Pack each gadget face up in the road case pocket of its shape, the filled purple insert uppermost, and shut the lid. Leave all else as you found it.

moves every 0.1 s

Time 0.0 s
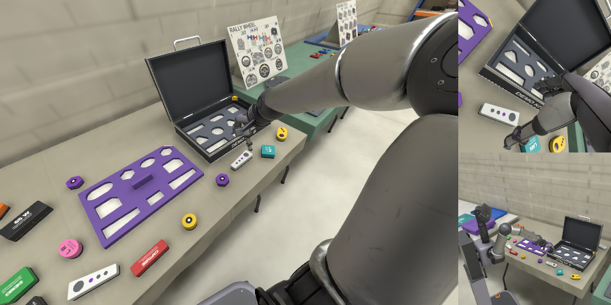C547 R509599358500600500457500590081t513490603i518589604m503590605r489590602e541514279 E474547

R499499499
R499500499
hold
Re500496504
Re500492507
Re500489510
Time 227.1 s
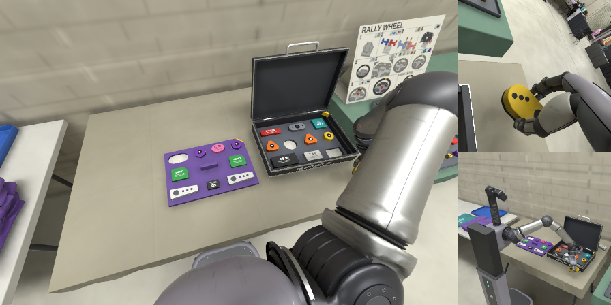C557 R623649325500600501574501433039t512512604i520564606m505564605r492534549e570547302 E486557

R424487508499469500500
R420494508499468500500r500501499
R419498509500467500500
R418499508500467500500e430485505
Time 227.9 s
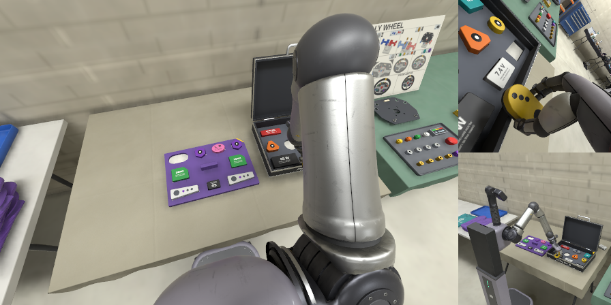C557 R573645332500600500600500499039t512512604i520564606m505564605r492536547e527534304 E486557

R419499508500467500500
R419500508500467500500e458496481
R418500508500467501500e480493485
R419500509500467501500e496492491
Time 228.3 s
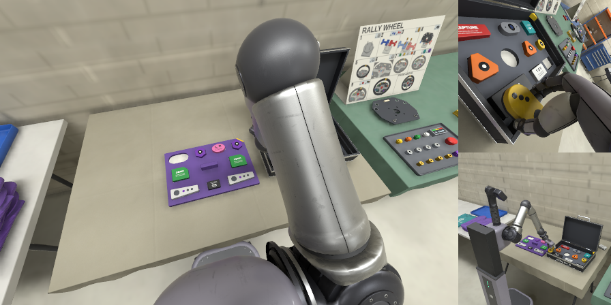C557 R543645335501600500592500540039t512512604i520564606m505564605r492536547e511532298 E486557

R419499510500467501500e498494494
R419499510500467501500e500498498
R418498510501467500500e495502499
R418499510501466500500e498505503
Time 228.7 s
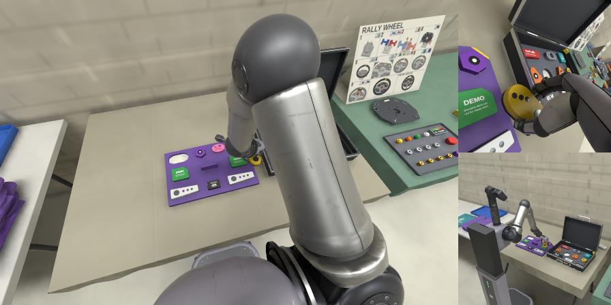C557 R517645339500600500571500571039t512512604i520564606m505564605r492536547e510531297 E486557

R418499510500466501500e493508503
R418499509500467501500e495511507
R419499510500467501500e493513507
R419499509500467501500e492516509
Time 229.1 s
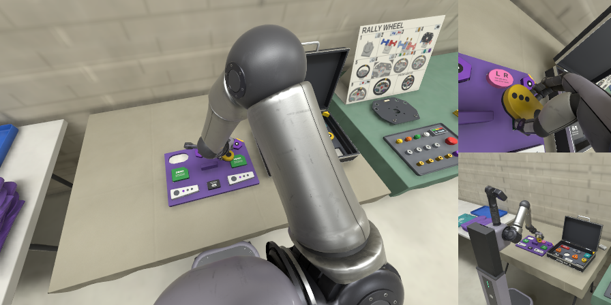C557 R490645342500600500540500592039t512512604i520564606m505564605r492536547e508535298 E486557

R419499510500466501500e494520511
R419499509500466501500e490522510
R419501510501467501500e492529514
R424509509501469501500e490537516
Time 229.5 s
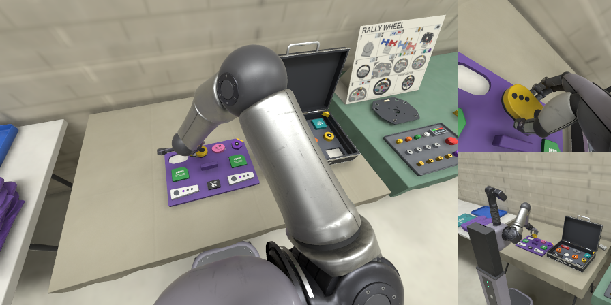C557 R464645346500600500503500600039t512512604i520564606m505564605r492536547e505541302 E486557

R431523508501472500500e490549519
R448533506500478500500e488551515
R469537504500486501500e491546512
R486531502e495534508
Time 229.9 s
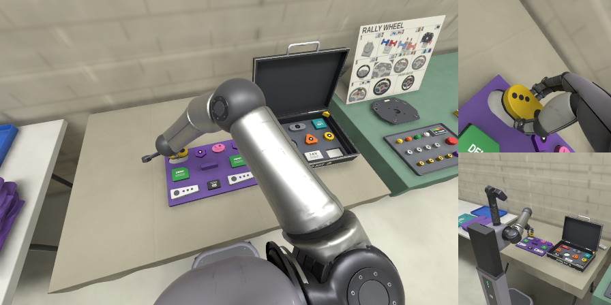C557 R446652348500600500477500597039t512512604i520564606m505564605r492536547e502557307 E486557

Re499519505
hold
hold
hold
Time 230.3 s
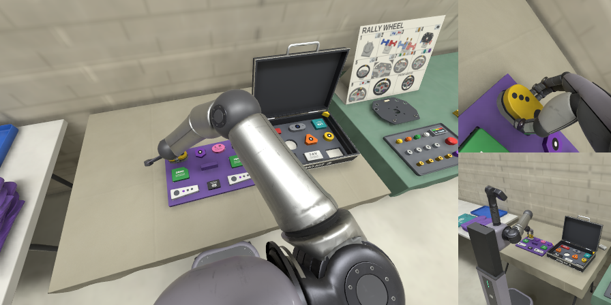C557 R444658348499600500474500597039t512512604i520564606m505564605r492536547e502562308 E486557

R500500499t500518497
hold
hold
R501500499
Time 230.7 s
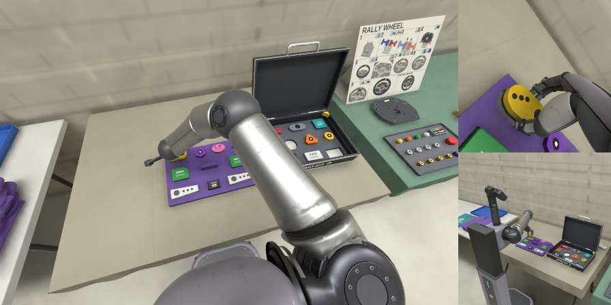C557 R444658348499600500474500597039t511512604i520564606m505564605r492536547e502562308 E486557

hold
hold
hold
R500505500
R500509501501500500500
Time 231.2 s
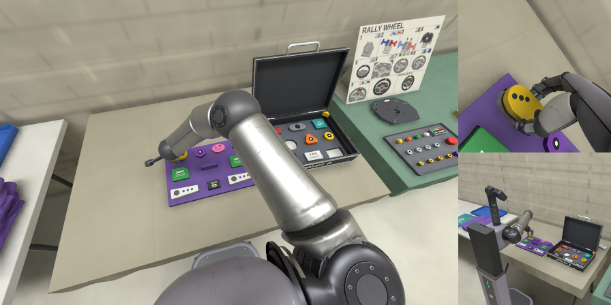C557 R444659348499600500474500597039t511512604i520564606m505564605r492536547e502562308 E486557

R499513500
R499512500
hold
R500504499
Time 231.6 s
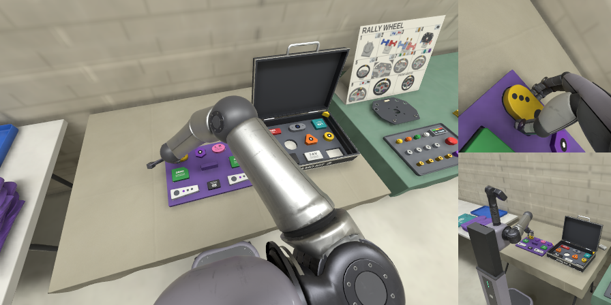C557 R444663349499600501474499597039t511512604i520564606m505564605r492536547e501565308 E486557

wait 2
Rt502514498i500493499m500493498
Rt500505500i500498500m500498500
Rt500499500i500501500m500501500
Rt500498500i500502500m500502500
Rt500497500i500503500m500503500
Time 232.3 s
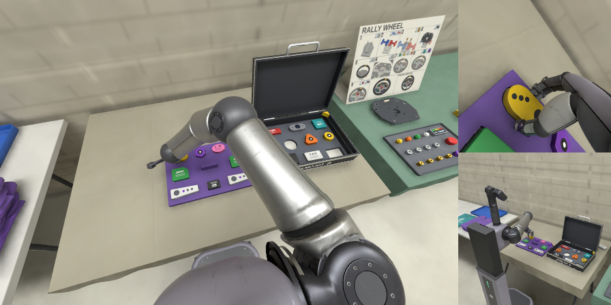C557 R444663349499600501474499597042t511511604i520565606m505565605r492536547e501565308 E486557

Rt500496500i500504500m500504500
Rt501492500i500509500m500509500r500499504
Rt501492500i500506500m500509500
Rt501492500m500508500r500500505
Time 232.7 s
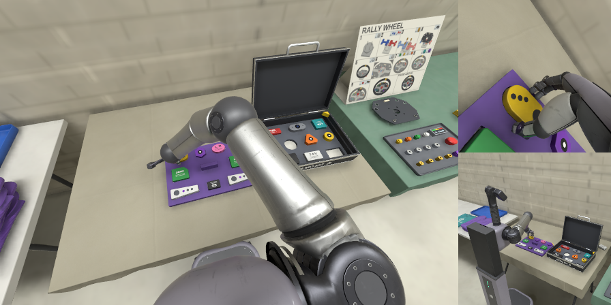C557 R444663349499600501474499597055t512505605i520573606m505572605r492535550e501565308 E486557

Rt501495500r500499505
Rt501499500i500502500
Rt501508500i500498500m500496500
Rt501516500i499495500m500492500r500500498
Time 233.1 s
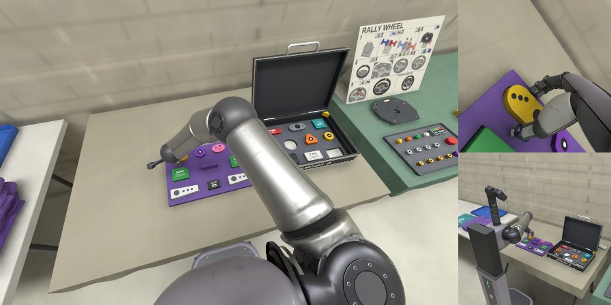C557 R444663349499600501474499597060t513502605i520574606m505575605r492534555e500565308 E486557

Rt501521499i499492500m500490499
R500498500i499493499m500492499
R500488501t499493500i501504500m500504501r500500503
R500472501t499489500i501506500m500506501
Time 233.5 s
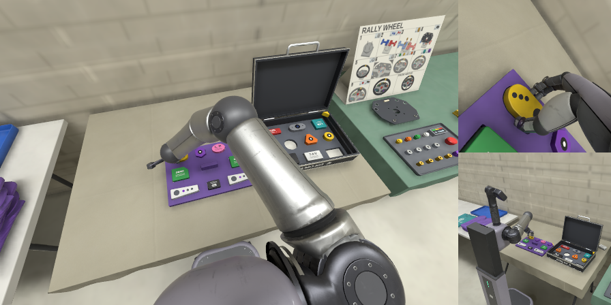C557 R444662348499600500474499597042t513514605i519568605m505568605r492534553e501565308 E486557

R500449501t499488500i501506500m500507501
R501433499500501500500t500495500i500502500m500503500
R507424502500502500500t500500499
R516424505500504500500t500502500m500499500
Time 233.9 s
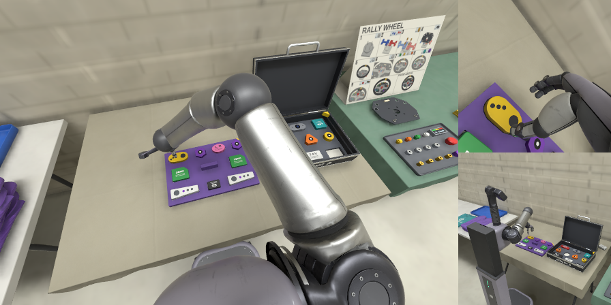C557 R445644349499600501475499597058t512504605i520573606m505574606r492534556e505551307 E486557

R536439514500508500500
R555457521500512499500t500501500
R569477527499515499500
R575489530499517499500
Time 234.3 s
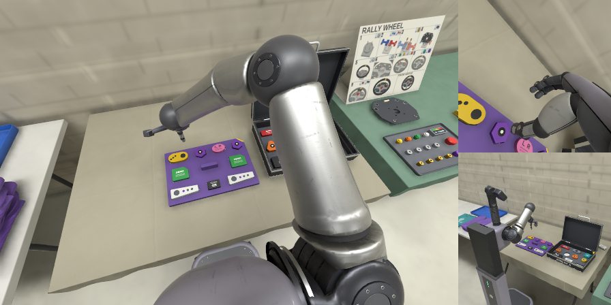C557 R459627355499600501486499599055t512506605i520573606m505573606r492534556e518539306 E486557

R578496532499517500500
R578498532500518500500
R578500532500518499500
R578500531500518499500
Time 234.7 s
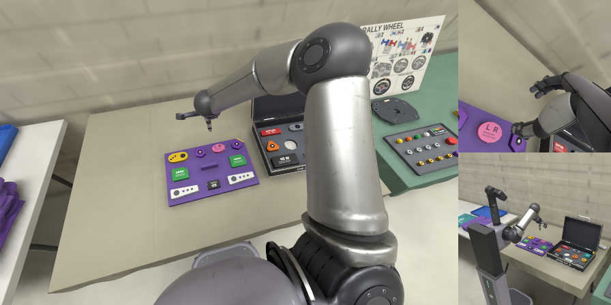C557 R485626366499600501506499600055t513506604i520573606m505573606r492534556e532537306 E486557

R577500531500517499500
R574500529500516499500
R562499525500514499500
R548499519500511500500
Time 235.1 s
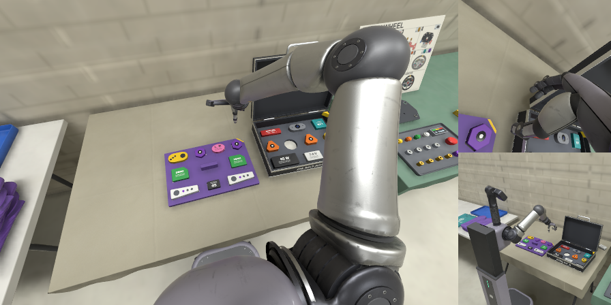C557 R509627375500600500524500597055t513506604i520573606m505573606r492534556e544538307 E486557

R528499511
R513499504500503500500
R504499501
hold
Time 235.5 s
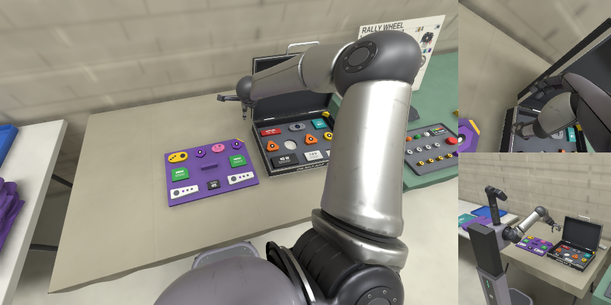C557 R516627378500600500529500596055t513506604i520573606m505573606r492534556e547539307 E486557

hold
hold
B499499501
B497494503
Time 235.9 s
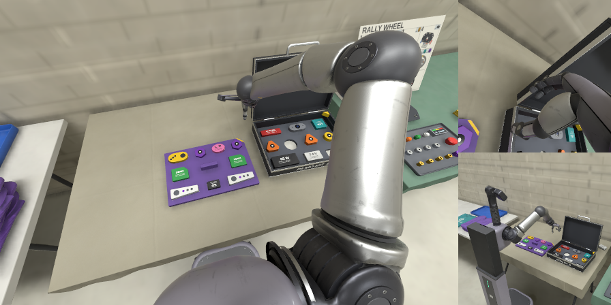C557 R517627379500600500529500596055t513506604i520573606m505573606r492534556e548539307 E486557

B493487507
B489480512
R502499498 B485473516
B482467519
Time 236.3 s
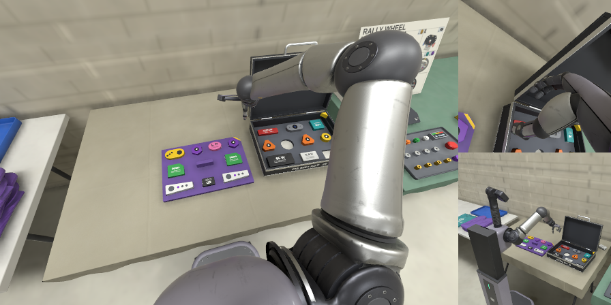C557 R517627378500600500529500596055t513506604i520573606m505573606r492534556e547539307 E486557

B479461522
B476456525
B474451528
B472447531
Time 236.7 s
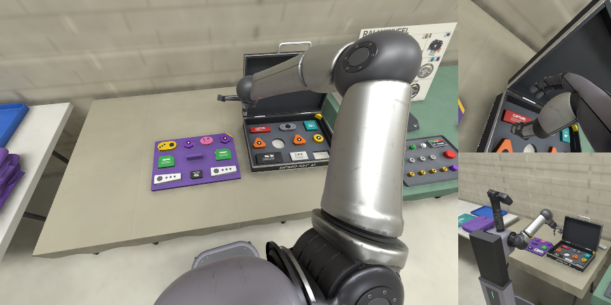C557 R517627379500600500529500596055t513506604i520573606m505573606r492534556e546539307 E486557

B470443533
B468440535
B467438536
B466437536
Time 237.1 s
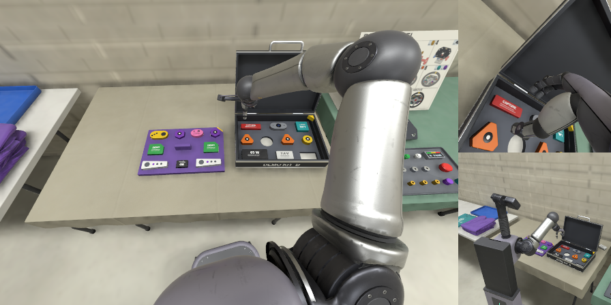C557 R516627379500600500529500596055t513506604i520573606m505573606r492534556e545539307 E486557

B466436537
B466436537
B467436537
B468438535
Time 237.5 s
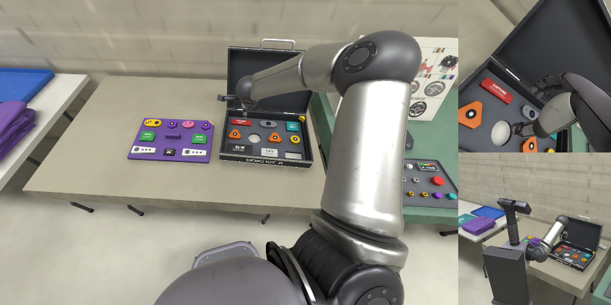C557 R516627379500600500529500596055t513506604i520573606m505573606r492534556e547539307 E486557

B469441534
B470444532
B472448530
B474453528
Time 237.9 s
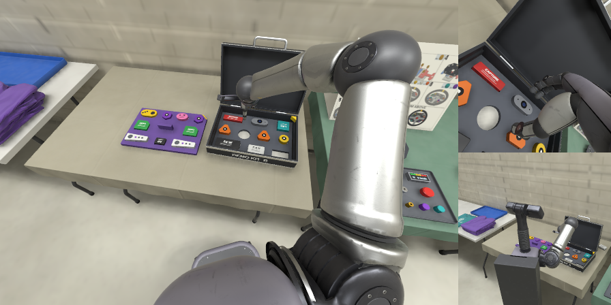C557 R516627379500600500529500596055t513506604i520573606m505573606r492534556e545539307 E486557

B477458525
B480463521
B483469518
B486475515
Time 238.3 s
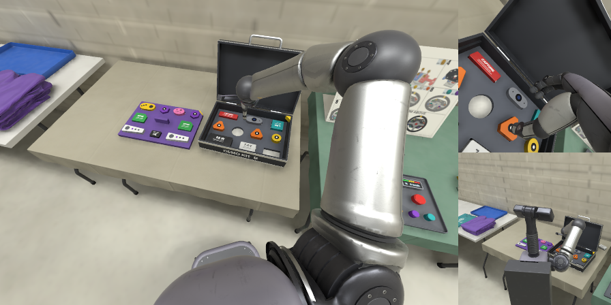C557 R516627378500600500529500596055t513506604i520573606m505573606r492534556e546539307 E486557

B490482511
B494489506
B497495502
hold
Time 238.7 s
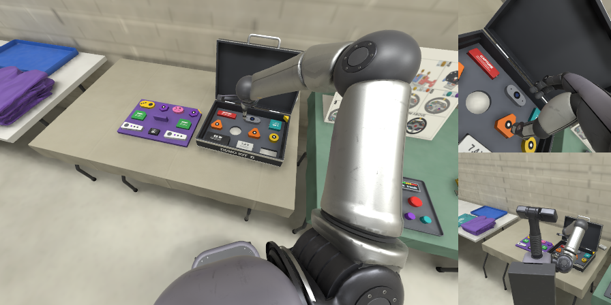C557 R516627378500600500529500596055t513506604i520573606m505573606r492534556e547539307 E486557

hold
hold
hold
R501488505504500499500t500504500i500497500m500496500
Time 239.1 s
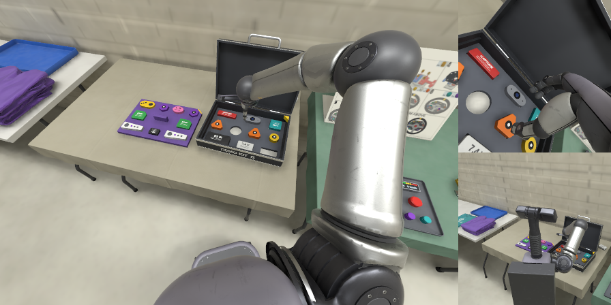C557 R516627379500600500529500596055t513506604i520573606m505573606r492534556e547539307 E486557

R502474513509500497500t500512500i500489500m500488500
R505456524516500495500t500512500m500488500
R507443532522500493500t500511500i500489500m500492500
R509434537526500492500t500503500m500495500
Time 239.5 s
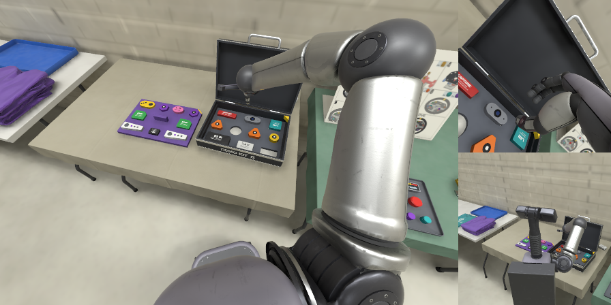C557 R518616386504599514529485594033t513517605i520562606m505562606r492534556e546535304 E486557

R509431539528500492500t500503500
R509429541528500492500i500497499m500497499r500500499
R509430542528500492500t501508498i500495498m500495498r500500498
R511434546527500492500t500501500i500500499m500500499r500499500
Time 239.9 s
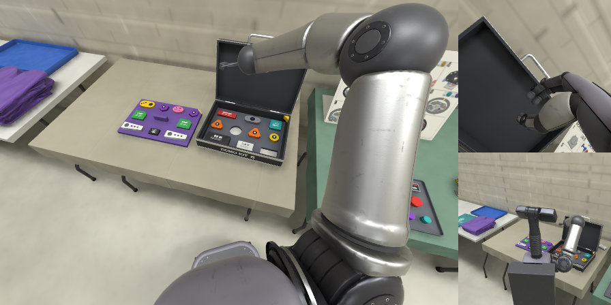C557 R522590402514587547526451583021t513522604i520556604m505557604r492534555e543531302 E486557

R513442552525500492500i500502500m500501500r500500501
R516462560518500494500i500503501r500500501
R518482566512500496500
R518503562
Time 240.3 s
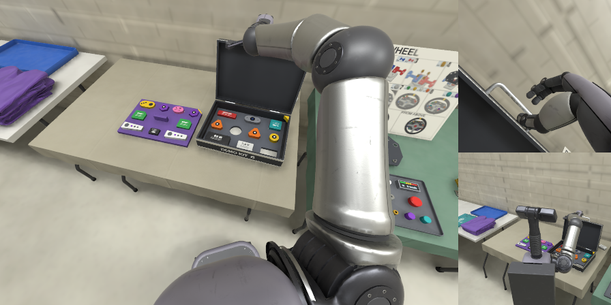C557 R528578422519576563522434572026t513520605i520559605m505558605r492534556e539538307 E486557

R515517552
R511522536
R507521524
R504514513
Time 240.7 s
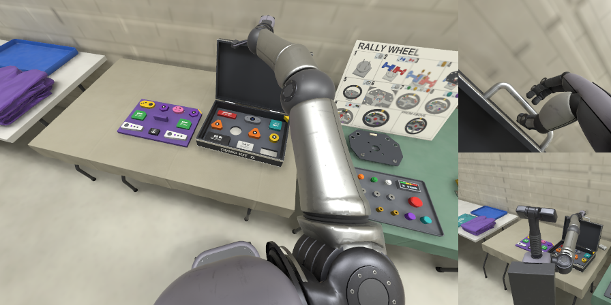C557 R532584434520575564522434571026t513520605i520559605m505558605r492534556e534557316 E486557

hold
hold
hold
hold
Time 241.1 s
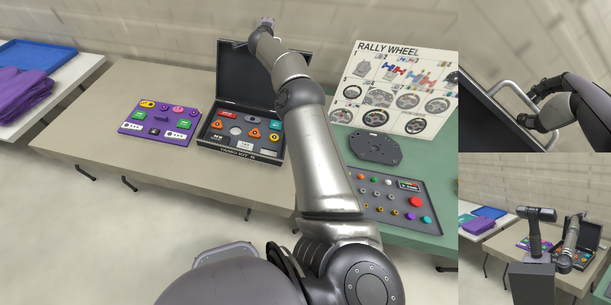C557 R532586436519574564522433571026t513520605i520559605m505558605r492534556e532563317 E486557

hold
hold
hold
R498498498
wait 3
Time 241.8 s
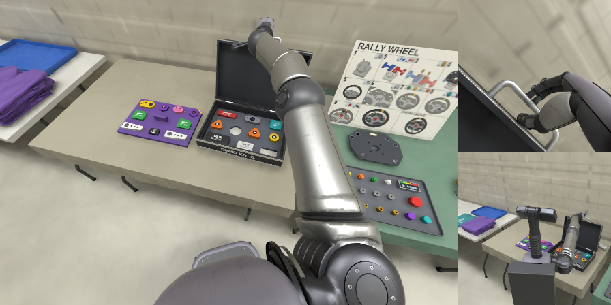C557 R532586436519574564522433571026t513520605i520559605m505558605r492534556e532562317 E486557

Rt500504500i500497500m500498500
Rt500506500i500495500m500496500
hold
Rt500505500i500495500m500496500
Rt500504500i500495500m500496500
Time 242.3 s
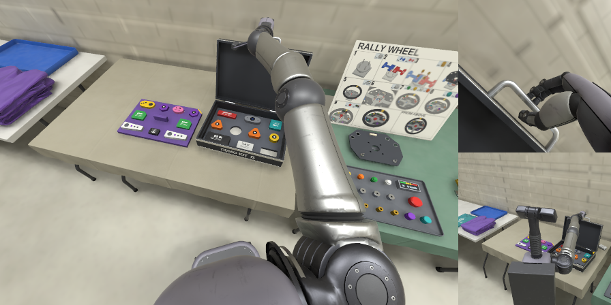C557 R532586436519574564522433571016t513526605i520554605m505554605r492534556e532562317 E486557

Rt500504500i500495500m500496500
Rt500505500i500495500m500496500
Rt500505500i500495500m500496500
Rt500505500i500495500m500496500
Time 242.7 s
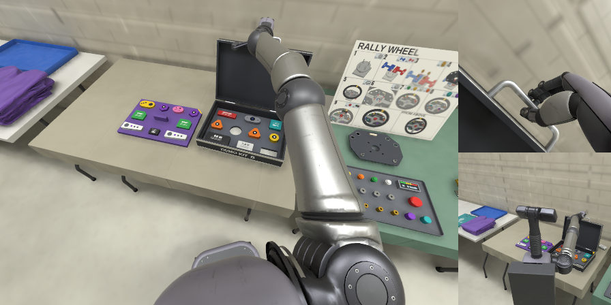C557 R532586436519574564522433571007t513530605i520549605m505550605r492534556e532562317 E486557

Rt500505500i500494500m500496500
Rt500500499m500496501
Rm500496500
Rt500504499m500499500
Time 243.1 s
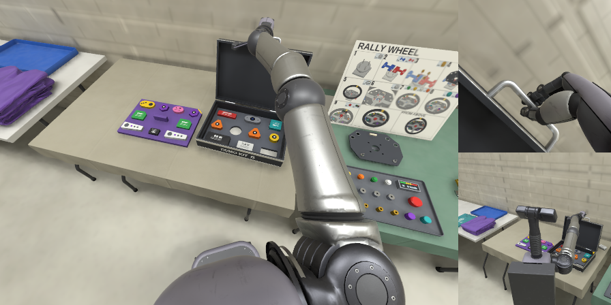C557 R532586436519574564522433571001t513531605i521545606m505544605r492534556e532563317 E486557

Rt501515495i498492497m500496497r500500499
R499498497t503526489i496486494m500492494r500500497
R497496491499499500500t504533482i494482491m499488492
R494492482497499501500t504531483
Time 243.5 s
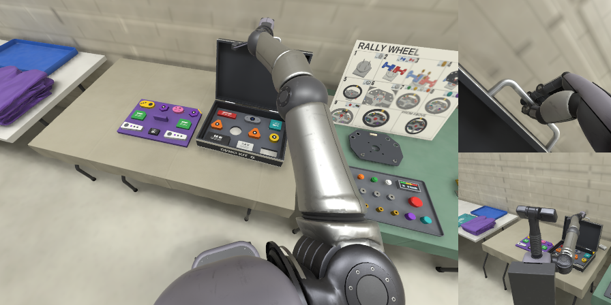C557 R532586435519575564522434572000t513535604i522542605m505540602r492534553e533561316 E486557

R490489469495500501500m499492495r500500498
R486487456493500502500m499493496r500500498
R483487444491500502500r500500498
R481489435490500503500
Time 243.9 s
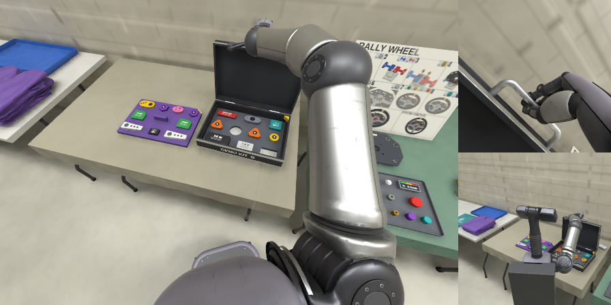C557 R528583424517579559523439575000t513536604i521542605m502539602r492534551e537544310 E486557

R479494431489500502500m502495497r500500498
R478499429489500502500
R478505429490500502500
R478509429491500502500m499494496r500501498e512472472
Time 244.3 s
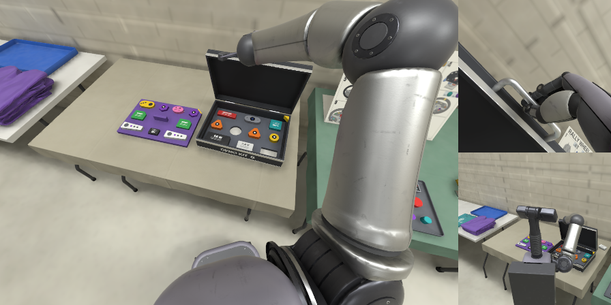C557 R521585399514586549525449582000t514536604i521542605m506539602r492534549e542528299 E486557

R479515431492500502500e510478476
R479520433493500502500t503529484
R480526435494500502500r500501499
R480531437494500501500
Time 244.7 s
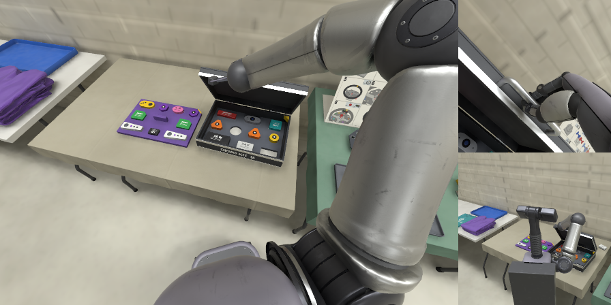C557 R514593378512590542527456586000t514537604i521542605m506539602r492535547e544522292 E486557

R481536440495499501500t502528484
R482541443496499501500
R483546447r500501500
R484551450498500500500
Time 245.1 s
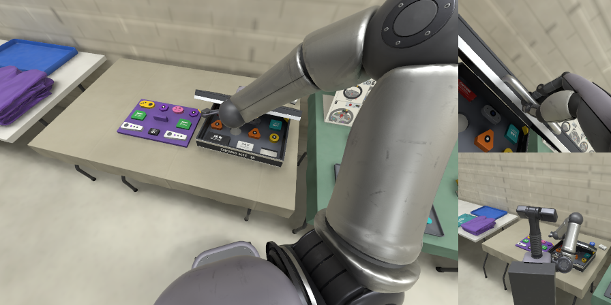C557 R509608361511591539527460587000t514537604i521542605m506539602r492536547e541522292 E486557

R485555455498500500500
R487559459
R489562465500499500500
R490563470e469548533
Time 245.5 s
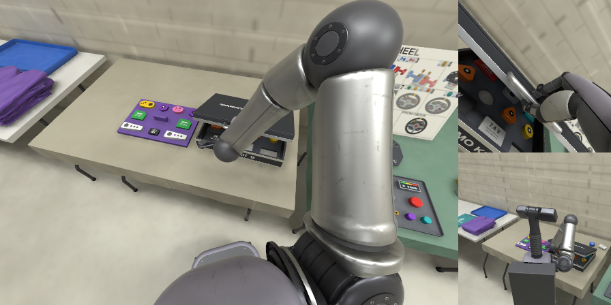C557 R506628350511592538527460588000t514538603i521542605m506539602r492537547e531530301 E486557

R492558476501499499500
R494551482501500499500
R496540487501500499500
R497530491t501526485i494483491
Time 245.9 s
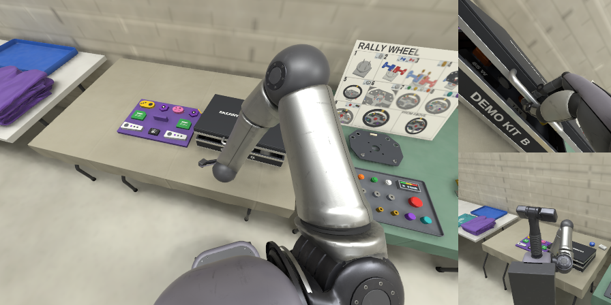C557 R504644346512591540527458587000t514539603i521543605m506539602r492537547e523544309 E486557

R497523493501499499500
R498518494
R498512495t501525486i494482491
hold
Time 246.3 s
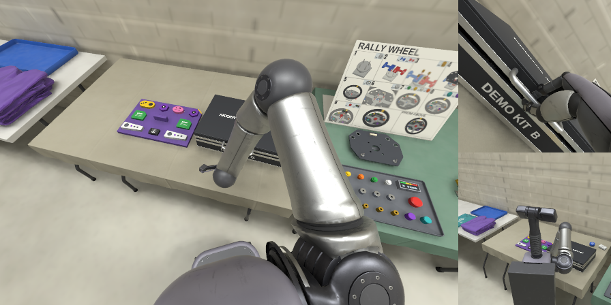C557 R504649345512591541526457587000t514539603i521543605m506539602r492537547e520551312 E486557

R499502496500500500500
hold
hold
Rt500524486
R498502497t500514494i496490496m499496498
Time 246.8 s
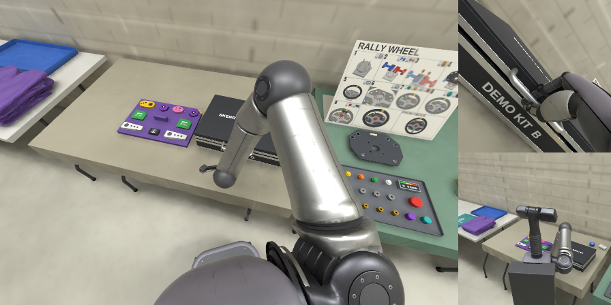C557 R504650345512590541527457586000t514539603i521543606m506539602r492537547e520551312 E486557

Rt500501500i500499500m500499500
Rt500499500i500501500m500501500
R499501497t500498500i501503500m500503500
Rt499497499i500502499m501504500
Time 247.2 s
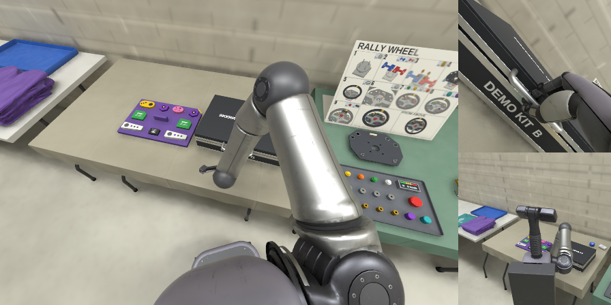C557 R504650345512591541527458587000t515536604i522547606m506541602r492537547e520552312 E486557

Rt499493500i500506499m501508501r500499502
Rt498491500i499508499m501512502r500499504
R500499499t498492501i499506500m499512502r500499504
Ri499503500m499508502r500499505
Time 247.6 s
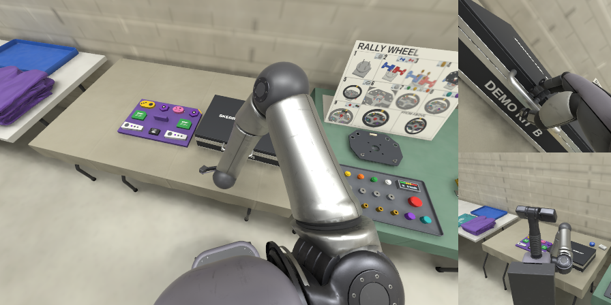C557 R504650345512591541526458587013t513528604i521554605m507553604r492535551e520552313 E486557

Rm499502501r500499504
Rt499498500m499501501r500499504
Rm499501501
hold
Rm499502501
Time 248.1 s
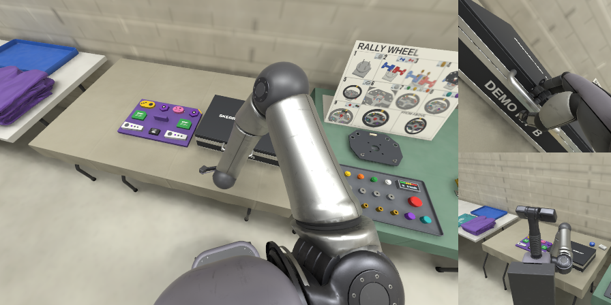C557 R504650345512590541526457587016t512525604i520554605m505553605r492534555e520552313 E486557

R500495499
R499486496499500500500
R499473496494500501500m500502501
R500459500485500504500
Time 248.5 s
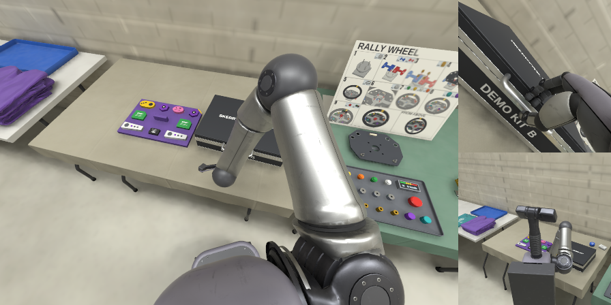C557 R504645344512592538527461588017t512525604i520554605m505555606r492534555e521548311 E486557

R504449509477500506500m501500500
R509442522475500508500m501499499
R511441531477499508500
R512444537482499507500e549472472
